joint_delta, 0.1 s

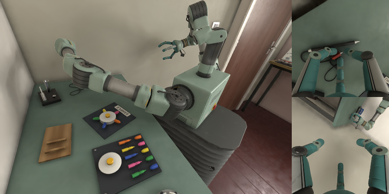R joints 154 -8 128 129 39 123 -10, 418 -214 1034, 52 76 -39, 20 34 92, 93, tips 0 -55 147, 47 27 147, -47 28 147. L joints 107 39 -103 55 -103 118 -132, 593 320 867, -8 -24 -97, -32 -91 25, 23, tips 0 20 146, 17 -10 146, -16 -10 146. Torso joints 158. Base. Camera -161 648 1324, 51 -64 -57, -74 -67 10

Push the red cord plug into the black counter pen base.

R500500500499500500501501t500500500i500501500m500500500 L497501501502501497502501t500498500i500500501m499500502 B500500500
